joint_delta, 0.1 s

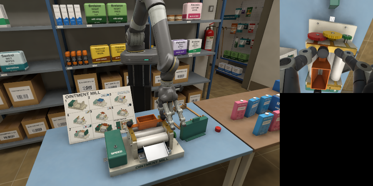R joints -24 45 2 106 -12 34 -10, 539 224 197, 0 -1 -100, 87 49 0, 43, tips 0 -36 176, 30 124 157, 0 30 178, -30 123 159. Torso joints 968. Base. Camera 1247 192 664, -89 -13 -43, -13 99 -3

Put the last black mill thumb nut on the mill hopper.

R551487555513431509275496t500504500i500500501m500500500r500503498 B500500500
